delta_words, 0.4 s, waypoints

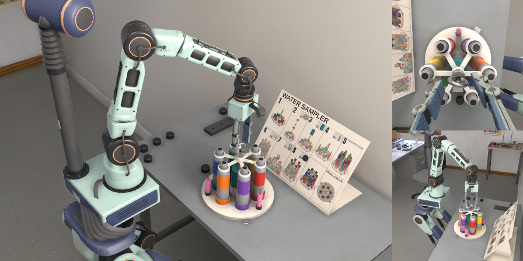R 153 1021 1318, 1 100 0, -58 0 -81, 56. Base. Camera 1264, 0 59 81, 100 0 0

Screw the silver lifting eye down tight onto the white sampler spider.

R right 1 ccw 47 close 20 B500500500
